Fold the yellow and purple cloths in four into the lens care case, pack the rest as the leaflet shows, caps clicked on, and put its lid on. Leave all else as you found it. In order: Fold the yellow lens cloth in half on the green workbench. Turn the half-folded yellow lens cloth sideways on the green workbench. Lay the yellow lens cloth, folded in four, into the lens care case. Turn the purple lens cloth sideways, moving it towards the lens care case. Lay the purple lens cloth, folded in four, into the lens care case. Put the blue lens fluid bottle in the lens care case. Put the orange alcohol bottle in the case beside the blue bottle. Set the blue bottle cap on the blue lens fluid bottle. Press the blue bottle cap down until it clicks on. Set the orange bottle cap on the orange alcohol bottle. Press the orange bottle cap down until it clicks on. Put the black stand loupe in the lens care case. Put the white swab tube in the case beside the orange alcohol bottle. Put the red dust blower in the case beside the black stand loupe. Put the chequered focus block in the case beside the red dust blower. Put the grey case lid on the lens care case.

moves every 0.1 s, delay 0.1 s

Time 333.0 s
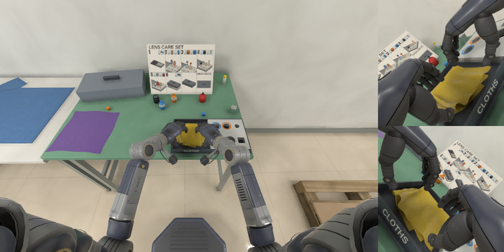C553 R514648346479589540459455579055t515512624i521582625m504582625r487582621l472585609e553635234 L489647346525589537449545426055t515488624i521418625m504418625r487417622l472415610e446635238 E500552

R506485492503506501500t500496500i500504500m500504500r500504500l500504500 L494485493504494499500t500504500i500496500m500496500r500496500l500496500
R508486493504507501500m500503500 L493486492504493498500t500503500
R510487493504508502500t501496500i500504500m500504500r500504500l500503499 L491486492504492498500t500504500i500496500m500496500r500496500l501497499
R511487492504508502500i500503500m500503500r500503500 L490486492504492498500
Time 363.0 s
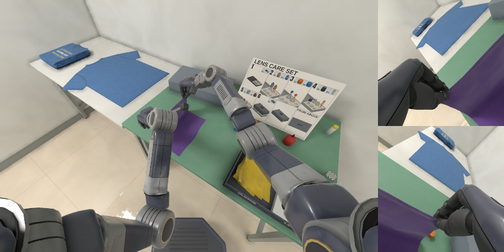C553 R493629399484598513424479562000t513542624i521551626m504552626r488547622l472549609e549595306 L459629351487598516560521423000t517457625i521447626m504452625r488453621l472451610e474628256 E500552

R498502501 L495503501
R500500500
hold
hold
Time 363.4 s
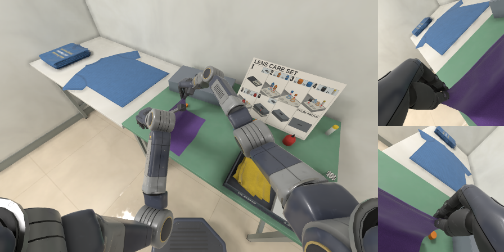C553 R492631400484598513424480562000t513542624i521551626m504552626r488547622l472549609e547593307 L458631352487598516560521423000t517457625i521447626m504452625r488453621l472451610e473628256 E500552

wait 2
R503499499501500500500 L501501497
R505500498501500501500 L504502496
R508501496502500501500 L507503495501500501500
R510502495502500502500 L509504494502500502500
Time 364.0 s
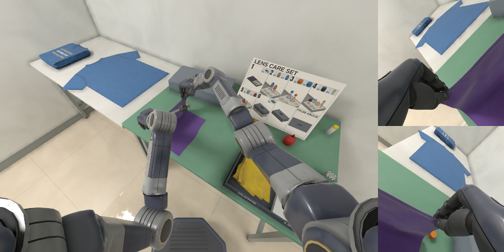C553 R493631400483598514424478561000t513542624i521551626m504552626r488547622l472549609e548594306 L459631351487598517560521423000t517457625i521447626m504452625r488453621l472451610e473628256 E500552

R512504495502500502500 L509504493503500502500
R512505495502500502500 L510505493503500502500
R511505495503500503500 L510506493502500502500
R511504496503500503500 L510506493502500501500
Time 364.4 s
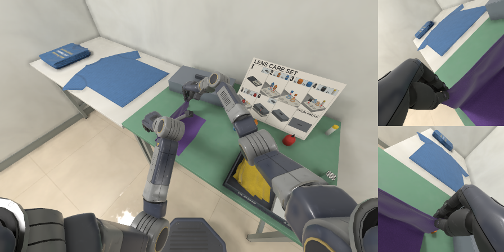C553 R497634398480597516425474561000t513542624i521551626m504552626r488547622l472549609e551600303 L464634349484596521559526424000t517457625i521447626m504452625r488453621l472451610e471630252 E500552

R511505495502500502500 L510506493502500501500
R511505495502500502500 L510507493502500502500
R510506495502500503500 L509508493502500502500
R510506496503500503500 L509508493503500502500
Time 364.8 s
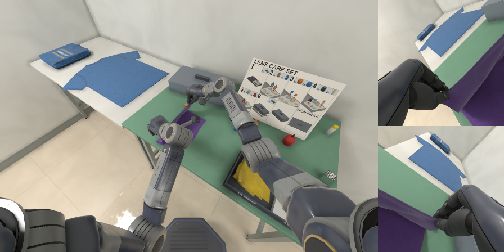C553 R502637396476595520426469560000t513542624i521550626m504552626r488547622l472549609e555606298 L469637346481595524558531425000t517457625i521447626m504452625r488453621l472451610e467631248 E500552

R510507496503500502500 L509508493503499502500
R509507496503500502500 L509508493502500502500
R510508496503500503500 L509509493502500502500
R510508496503500503500e507506493 L508509493503500502500
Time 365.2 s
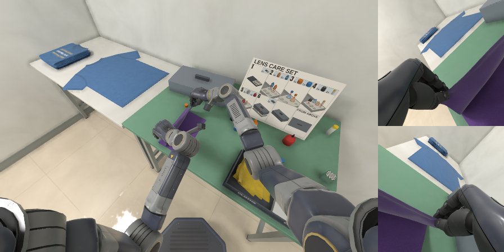C553 R506641394472593523427464558000t513542624i521550626m504552626r488547622l472549609e557611294 L473641344478593528558536427000t517457625i521447626m504452625r488453621l472451610e465632245 E500552

R509508496502500503500 L508510493503500502500
R509509496502500503500 L508510494503500502500
R509509496503500503500 L508511494502500502500
R509509496503500503500 L507511493502500502500
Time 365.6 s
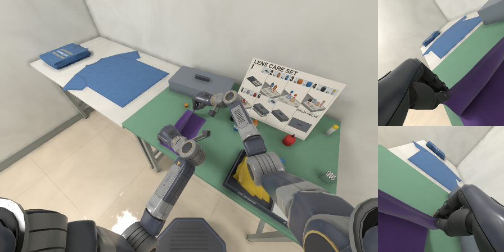C553 R509645392468591525428459557000t513542624i521550626m504552626r488547622l472549609e559613292 L477644343475591532557541428000t517457625i521447626m504452625r488453621l472451610e463633244 E500552

R508509496503500503500 L507511493502500502500
R508509496503500503500 L507510494503499502500
R509509496503500503500 L507510494503499502500
R509510496502501503500 L507511493502500502500
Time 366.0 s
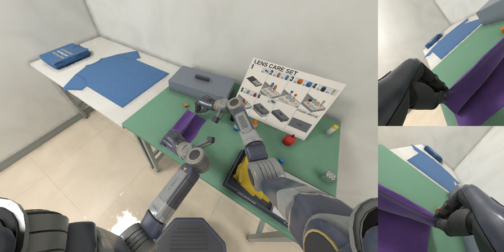C553 R512650390464588529430453554000t513542624i521550626m504552626r488547622l472549609e560617287 L481649340471588537555547431000t517457625i521447626m504452625r488453621l472451610e461633243 E500552

R508510496502501503500 L507511493502500502500
R508509495503500503500 L507511494503500502500
R508509495503500503500 L506512494503500502500
R508510496503500502500 L506512493502500502500
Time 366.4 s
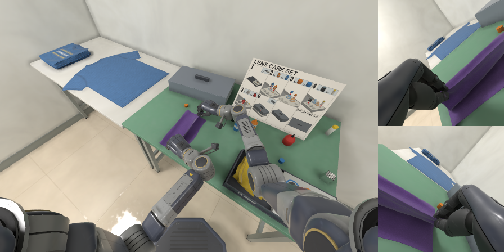C553 R515653389460586532432449553000t513542624i521550626m504552626r488547622l472549609e560619285 L484653339469586540554551433000t517457625i521447626m504452625r488453621l472451610e461633242 E500552

R507510496502500502500 L506511494502500502500
R507508496502500503500 L505510495502500502500
R506506497 L503508495
R504505498502500501500 L502506496501499501500
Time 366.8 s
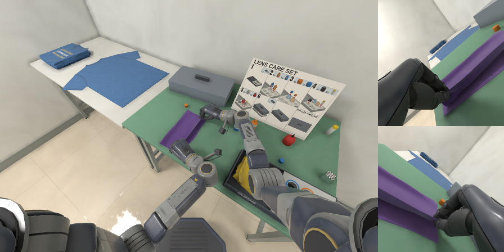C553 R518658387457584534434445551000t513542625i521550626m504552626r488547622l472549609e560621283 L487658337466583543552555435000t517457625i521447626m504452625r488453621l472451610e461633242 E500552

R502502499 L500504497e504500498
hold
hold
hold
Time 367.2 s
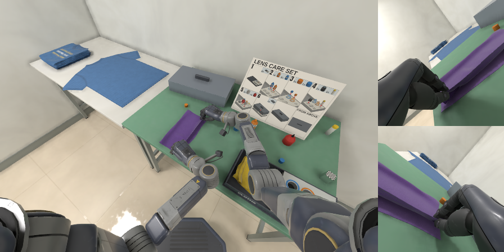C553 R519659387456583535434444551000t513542625i521550626m504552626r488547622l472549609e560621282 L487659336465583544552556436000t517457625i521447626m504452625r488453621l472451610e462633242 E500552

R501498500 L499501498
R502499499500501501500 L500501498500500500500
L501501498
R502498500501500501500 L501501498500500500500
R502498499t503511496i500494498m500497498r500502500l500503500 L500501497t499489496i499508497m500501499r499498500l500498500
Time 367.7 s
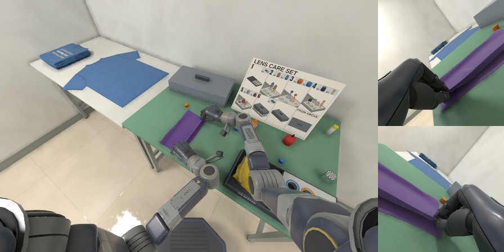C553 R519659386455582535435443551000t513542625i521550626m504552626r488547622l472549609e560621282 L488659336464582544552557436000t517457625i521447626m504452625r488453621l472451610e462633242 E500552

R502499499501500501500t502503498i500500499m500500499r500505500l500505500 L500501497500500500500t498497498i500503498m500497499r499495500l500495500
R501499499t502497500i500506500m500504499r500507500l500508500 L500501498t498504499i500497499m500492500r499492500l500492500
R501498499501501501500i500507501m500503500r500506500 L501501498501500500500t498502499i500498499m500495500r500495500l499493500
R501498499t502497500i500507499m500504500r500506500l500505500 Lt498503499i500495498m500494500r500495501l500495500
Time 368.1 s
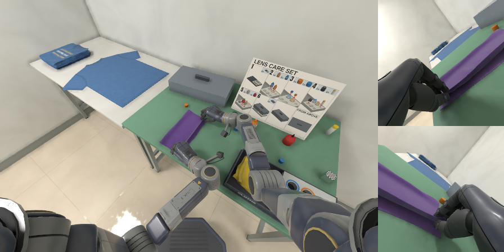C553 R520659386454581536436442550000t514540624i521553626m504554625r488552621l472555609e560622282 L488659336464582545552557436000t516460624i521446626m504447625r487447621l473446609e462633242 E500552

R501499498t501496500i500505499m500503500r500505500l500504500 L500500498500500501500t499505500i500494499m500496500r500496501l500495500
R501499498t500495500i500504499m500504500r500505500l500505500 L501499498t500505500m500495500r500494500l500495500
Rm500504500r500504500l500505500 L501499498t500505501i500495501m500495501r500494500l500494500
R500499498t500494500i500505500m500506500r500506500l500506500 L501499498t500505501i500496501m500494501r500494500l500494500
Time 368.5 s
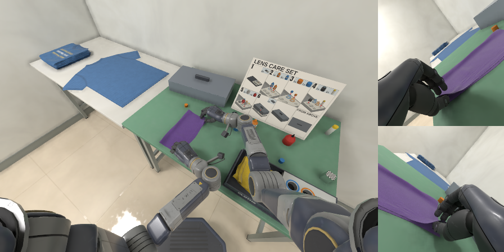C553 R521659386454581536437441551009t515535624i521559625m504558625r488559621l472560609e560622281 L489659335463581545551558437009t515465624i521441625m504441625r487441622l472439609e462633242 E500552

R501498497t500496500i500503500m500504500r500504500 L500499498t500505500i500496500m500495500r500495500l500495500
R501497497t500493500i500507500m500507500r500507500l500507500 L500498498t500507500i500494500m500494500r500494500l500494500
R500497498t500496500i500503500m500504500r500503500l500504500 L501497498t500503500i500498500m500498500r500498500l500498500
R500497498t500492500i500508500m500508500r500508500l500508500 L501497498t500507500i500493500m500493500r500493500l500493500
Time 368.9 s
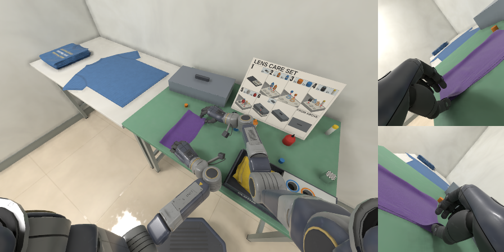C553 R521658385454581536437441550021t515529624i521565625m504565625r488565621l472567609e560622280 L489659335463581545551558436022t515472624i521435625m504435625r487434622l472432609e462633242 E500552

R501497498t500497500i500503500m500503500r500503500l500503500 L501497498t500503500i500497500m500497500r500497500l500497500
R501497498t500492500i500508500m500508500r500509500l500508500 L500497498t500509500i500491500m500491500r500491500l500491500
R500496498t500494500r500506500 L500497498m500494500
L500498499
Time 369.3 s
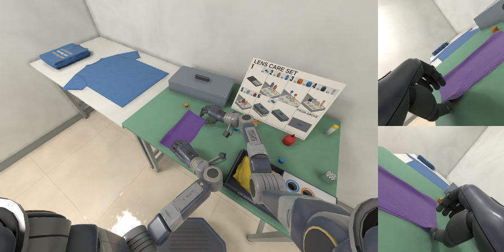C553 R522657385454581536437441551035t515522624i521572625m504572625r488573621l472575609e560623280 L490658334463581545551558436035t515478625i521428625m504428626r487427622l472425610e463633242 E500552

hold
R500499499
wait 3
R499499499
R498499499 L498499499
hold
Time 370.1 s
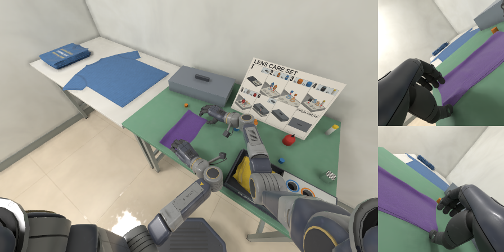C553 R522657385454581536437441550041t515519624i521575625m504575625r488576621l472577609e560623279 L490658334463581545551558436042t515482625i521425625m504425625r487424622l472422610e463633242 E500552

L499500499
hold
hold
R500494497t500498500i500502500m500502500r500502500l501502500 L500494499501501500500t500502500i500498500m500498500r500498500l500498500
R500488494501500501500t500496500i500504500m500504500r500503500l501504500 L501488498t500503500i500497500m500497500r500497500l500497500
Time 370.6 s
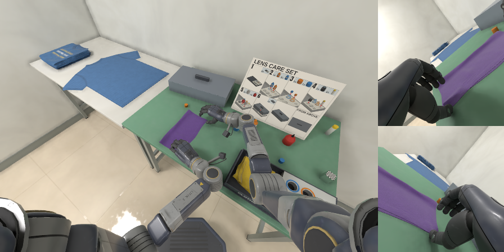C553 R521657385454581536437441551041t515519624i521575625m504575625r488576621l472577609e560623279 L490657334463581545551558436042t515482625i521425625m504425625r487424622l472422610e463633242 E500552

R499484492501501501500t500495500i500505500m500505500r500505500l500505500 L501483496501502500500t500505500i500495500m500495500r500495500l500495500
R499482490m500503500r500503500l500503500 L501480496501504500500t500503500i500497500m500497500r500497500l500497500
R499481488500503500500t500496500i500504500m500504500r500504500l500504500 L499481497501508500500t500504500i500496500m500496500r500496500l500496500
R498483486500504500500t500497500r500503500 L496484498501511500500
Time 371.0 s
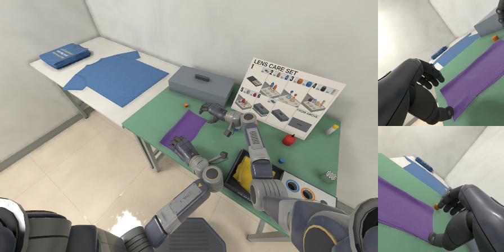C553 R521650381454580538438440551051t515514624i521580625m504580625r487580621l472582609e561625275 L491650334466581548547559435050t514486625i521420625m504420625r487420622l472418610e461633241 E500552

R497484486500505501500t500496500i500504500m500503500r500504500l500503500 L493485498501513500500t501504500i500496500m500496500r500496500l501497500
R497485486501505501500m500503500r500503500l500502500 L491485499501514500500t501503500l501498500
R497486485501505500500t500497500i500503500m500503500r500503500l500502500 L490486499501513500500t500504500i500497500m500497500r500497500l500497500
R497487485500505500500t501497500i500503500m500503500r500503500l500503500 L489487499501513500500t500504500i500497500m500497500r500497500l500497500
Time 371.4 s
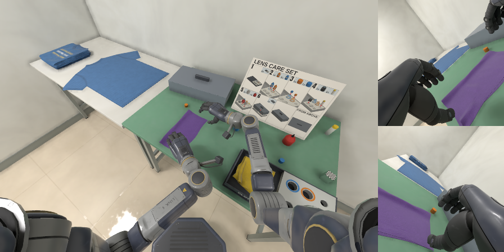C553 R521643375457580542442440555058t514510624i521584625m504584625r487584621l472586609e560629267 L488643334476580555533560427058t515490625i521416625m504416625r487416622l473414610e449635239 E500552

R497488485500505501500t501497500i500503500m500503500r500503500l501501500 L488488499501514501500i500497500m500497500r500497500l500497499
R497489484501505501500t500496500i500503500m500503500r500503500l500503499 L488489499501513501500t500504500i500496500m500496500r500496500l500497499
R497490483501505501500i500503500m500503500r500503500 L489491499501513500500
R497492483501505500500t500496500i500503500m500503500r500503500l500504499 L489492498501513500500t500504500i500497500m500497500r500497500l500495499
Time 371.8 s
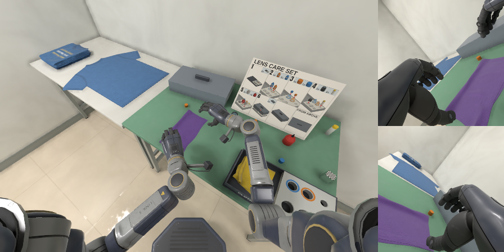C553 R520637368460579546448439560067t515506625i521588625m504588625r487588621l473590609e557633256 L483638334489579560515561422068t515494625i521412625m504412625r487411622l473411609e432633235 E500552

R497493483500505500500i500503500m500503500r500503500 L490493497501513500500i500498500m500498500l500497499
R497494481500505501500t500496500i500503500m500503500r500503500l500503499 L492494497501513500500t500503500i500497500m500497500r500497500l500497499e470490494
R498495480501505501500 L495494496501512500500
R499496479501505500500t500497500i500503500m500503500r500503500l500502499 L496495495501511500500t500503500i500497500m500497500r500497500l500498499
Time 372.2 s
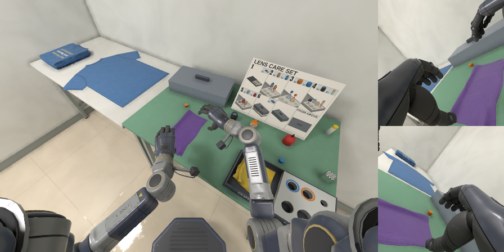C553 R519635360463578550454438563074t515502625i521591625m504591625r487592621l473592608e554635247 L480635333501579562499562421074t515498625i521409625m504409625r487408622l472407608e420630232 E500552

R501496478501506500500 L496496495501510500500
R502496476501506501500t500497500i500503500m500503500r500503500l499504498 L496497495501510500500t500503500i500497500m500497500r500497500l500497499
R502497474501506501500 L495497495501510500500
R502498473500506500500t500497500i500503500m500503500r500503500l499505498 L496497494501510499500t500503500i500497500m500497500r500497500l499495498
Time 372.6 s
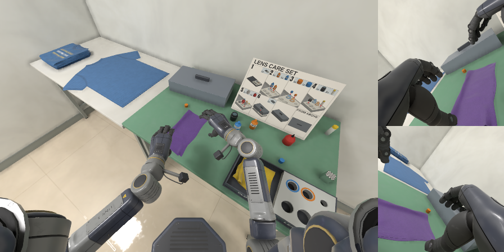C553 R519634352467577554460437566080t515499625i521594625m504594625r487594622l473592608e552635237 L479634331509578562488563423079t515501625i521406625m504406625r487406622l473406608e413626230 E500552

R503498472500506500500 L496497494502509499500
R504498471501506501500t500498500i500503500m500503500r500503500l500505498 L496498495501509500500t500503500i500497500m500497500r500497500l500497499
R504498472501505501500 L496499496501509500500e479486501
R504499474500505500500t500498500i500502500m500502500r500502500l500503499 L497499496501508500500i500498500m500498500r500498500e481486501
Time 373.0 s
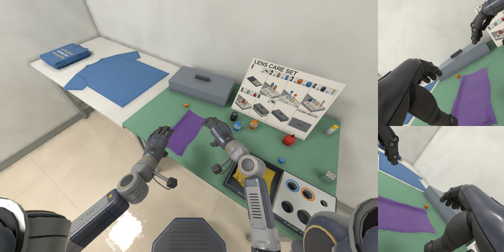C553 R521633338472576558467436569086t515496624i521598625m504597625r487598622l473597606e547631218 L477633329520577561476564427087t515504625i521402625m504403625r487402622l472402606e401618228 E500552

R503500479500504500500e490489473 L497499496501507500500
R502500484501503500500 L498499496501505500500
R502500491
R501499497
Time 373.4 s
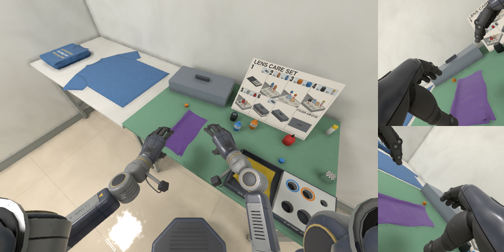C553 R523633332475576560471435570089t515495624i521599625m504598625r487599622l473597606e544627208 L477633328524576560471565430088t515505625i521401625m504402625r487401622l473403606e397615228 E500552

hold
hold
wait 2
R501500499 L501500499
R501501499
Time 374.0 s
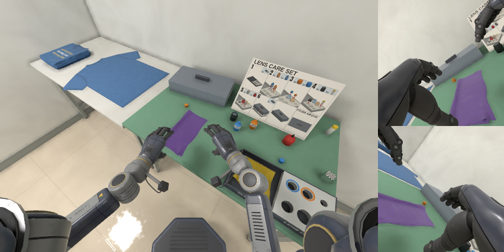C553 R522633331475576560470435570089t515495624i521599625m504598625r487599622l473597606e544628209 L477633328524576560471565430088t515505625i521401625m504402625r487401622l473403606e397615227 E500552

hold
hold
hold
L501499499 B500502498
B499509492
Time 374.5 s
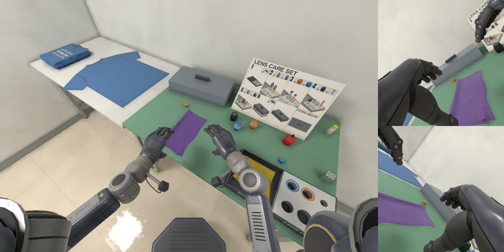C553 R522633331475576560470435570089t515495624i521599625m504598625r487599622l473597606e544628208 L477633328524576560471565429088t515505625i521401625m504402625r487401622l473403606e397615228 E500552

B499518484
B498527476
B498536468
B498544461
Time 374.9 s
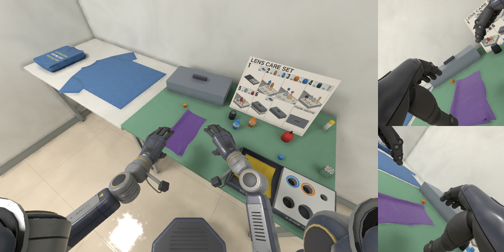C553 R522633331474576560471435570089t515495624i521599625m504598625r487599622l473597606e543627208 L476633328524576560471565429088t515505625i521401625m504402625r487401622l473403606e396615227 E500552

B498550455
B498555450
B498559446
B498562443
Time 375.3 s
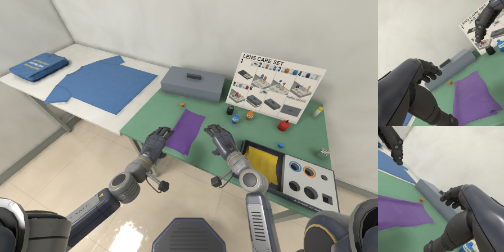C553 R522633332475576560471435570089t515495624i521599625m504598625r487599622l473597606e540628207 L477633328524576560471565430088t515505625i521401625m504402625r487401622l473403606e394615230 E500552

B498563442
B499563442
L500500500 B499562443
B498560445
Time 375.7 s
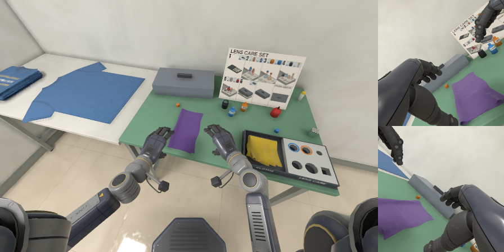C552 R523633332475576560470435570089t515495624i521599625m504598625r487599622l473597606e545628209 L477633328524576560471565430088t515505625i521401625m504402625r487401622l473403606e398615228 E500552

B498556449
B498551454
B498544460
B498537466
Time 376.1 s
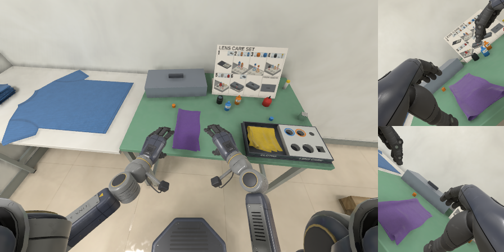C553 R523633332475576560470435570089t515495624i521599625m504598625r487599622l473597606e545628209 L477633328524576560471565430088t515505625i521401625m504402625r487401622l473403606e398615228 E500552

B498529473
B499520482
B499511490
hold
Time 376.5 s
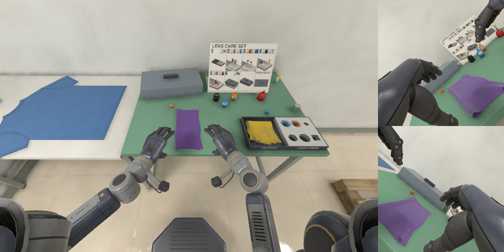C553 R523633332475576560470435570089t515495624i521599625m504598625r487599622l473597606e545628208 L478633328524576560471565430088t515505625i521401625m504402625r487401622l473403606e398615228 E500552

hold
hold
hold
hold
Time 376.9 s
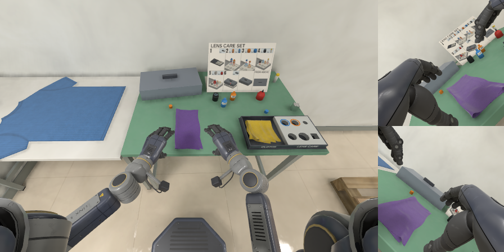C553 R522633332475576560471435570089t515495624i521599625m504598625r487599622l473597606e544628208 L477633328524576560471565430088t515505625i521401625m504402625r487401622l473403606e397615228 E500552

hold
hold
hold
R499503497501500501500 L501503498501500500500
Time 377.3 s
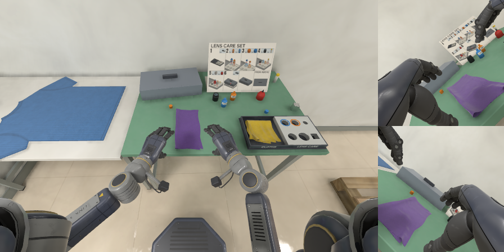C553 R523633331475576560470435570089t515495624i521599625m504598625r487599622l473597606e545628208 L477633328524576560471565430088t515505625i521401625m504402625r487401622l473403606e398615227 E500552

R497508495502499501500 L501508496502500499500
R496512493503499501500 L502512495503500499500
R496515491504499501500 L502514494504500499500
R496515492504499502500 L502514495504501498500
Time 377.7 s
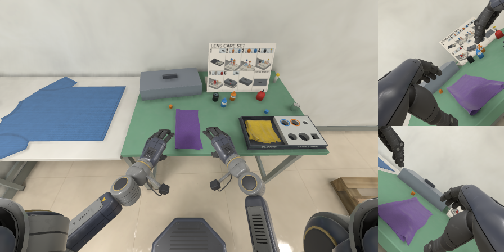C553 R521637330473574562471432568089t515495624i521599625m504598625r487599622l473597606e547626204 L477637327525574563472568432088t515505625i521401625m504402625r487401622l473403606e405618218 E500552

R496514494503499502500 L503513496503501498500e534509472
R497513496503500501500 L503514496e541509473
R497511497502500501500 L501517496e548507473
R498508498502500501500 L500512498501501500500e551505477
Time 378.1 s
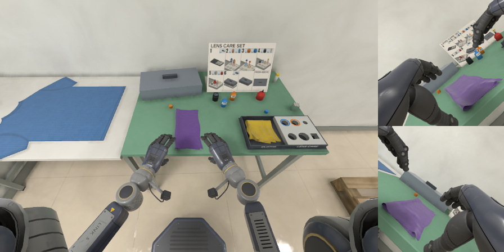C553 R519642328471570565472429564089t515495624i521599625m504598625r487599622l473597606e550625202 L478642326527571565473571435088t515505625i521401625m504402625r487401622l473403606e418621208 E500552

R498507498502499501500 L500505500503500499500e544503485
R498508498502499501500 L500505500503500499500e531501492
R498509498m500501500 L500508500503500499500t500501500m500499500e524501496
R496514498503499501500 L501513499503500498500
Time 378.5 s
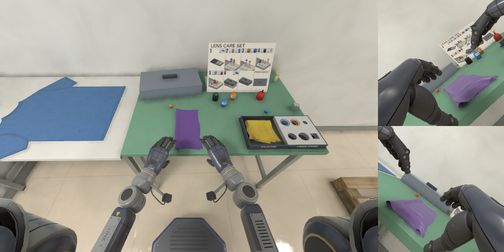C553 R518646327469568567472426562089t515495624i521599625m504598625r487599622l473597606e550624202 L479646326528568567473573437088t515505625i521401625m504402625r487401622l473403606e437623201 E500552

R495518498504499502500 L502518499504501498500
R495518500504500502500 L503519501504501498500
R495518502504500501500 L504519503503501498500
R496519504503500501500 L504519505503501499500
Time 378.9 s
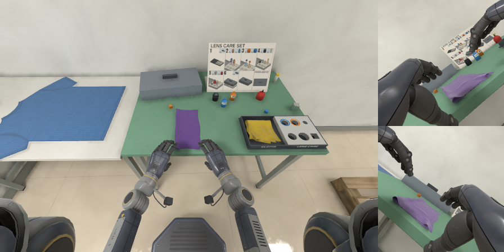C553 R516653327467564570474423558089t515495624i521599625m504599625r487599622l473597606e544624203 L480653326530564571475577442089t515506625i521401625m504401626r487401622l473403606e448624201 E500552

R496519506503500501500 L504519508503501499500
R496519507503499501500 L504519509502501499500
R496519508502499501500 L503518510502501499500
R498518508502500501500 L502518510502501499500
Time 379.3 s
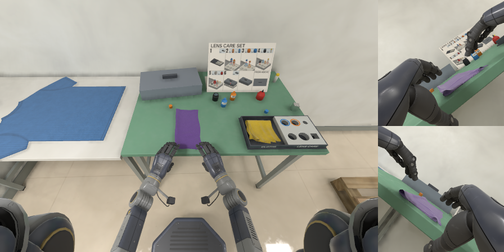C553 R514662330466560573475420554089t515495624i521599625m504599625r487599622l473597606e540627208 L482662329533560573475580445089t515506625i521401625m504401626r487401622l473403606e451627207 E500552

R500517509502500501500 L501517510502501499500
R500515509 L500516510
R499513509 L500514509
R500511507 L500510507
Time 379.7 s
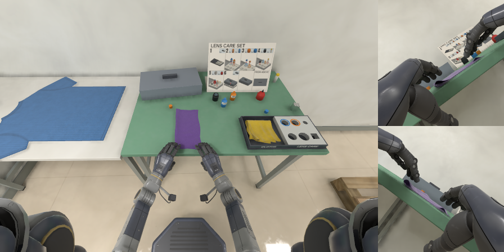C553 R514669334465557574476418552089t515495624i521599625m504599625r487599622l473597606e541630215 L482669334534557574476582448089t515506625i521401625m504401626r487401622l473403606e451630215 E500552

R500507505 L500507505
R500503502 L500503502
hold
hold
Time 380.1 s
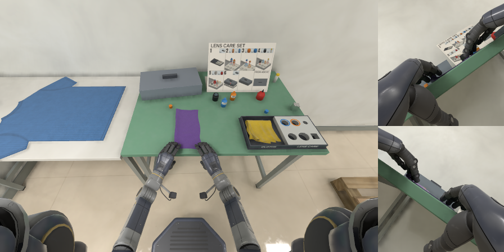C553 R514673337465557574476418552089t515495624i521599625m504599625r487599622l473597606e542631219 L482673337534557574476582448090t515506625i521401625m504401625r487401622l473403606e451631218 E500552

L500500499
R499501499 L500501499
R499502499500501500500i500498500r500498500l499500500 L500502499500501500500t500498500i500502500m500502500r500501500l499500500
R499501498t500505501i500496501m500498500r500494500l500497501 L500501498t500496501m500501500r500505500l500503501
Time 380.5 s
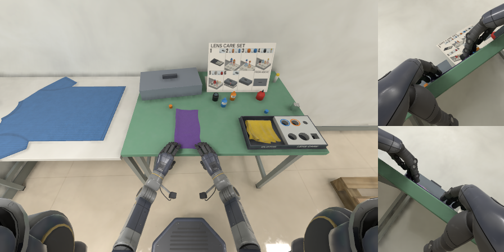C553 R513673337465557574476418552090t515495624i521600625m504600625r487599622l473597606e542631219 L482673337535557574476582448090t515506625i521401625m504401625r487401622l473403606e451631219 E500552

R499500498t500503500i500495501m500496500r500497500l500499500 L501499498t500498500i500503500m500503500r500502500l500501500
R499499498t500502500i500496501m500499500r500496500l500499501 L501499498t500498500i500502500m500501500r500504500l500501500
R499499498t500506501i500494501m500498500 L501498498t500494501i500504501m500502500
R499499498t500503499i500494500m500495500r500498500 L501498498t500497499i500504500m500505500
